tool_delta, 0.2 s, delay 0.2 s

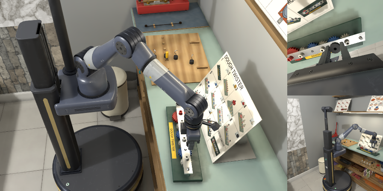R 168 1047 761, 0 100 0, 0 0 -100, 30. Base. Camera 1162, -1 71 70, 100 2 0

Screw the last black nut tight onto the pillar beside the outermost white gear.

R486582511499500500494 B500500500
